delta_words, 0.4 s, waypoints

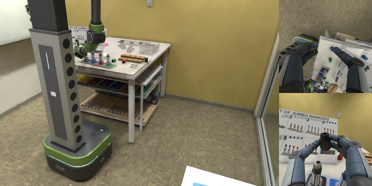R -470 504 1976, 32 -17 93, 91 -24 -35, 24, tips 0 -22 145, 12 20 146, -12 20 146. L -881 431 2030, 0 100 0, 21 0 98, 39, tips 0 29 146, 12 -27 147, -12 -27 147. Base. Camera 1437, 1 45 89, 100 -2 0

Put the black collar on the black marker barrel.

R left 17 down 31 near 10 tipnear 4 cw 6 tipleft 16 close 14t500510497i500491497m500491497 L right 0 open 1t500500500i500500500m500500500 B500500500
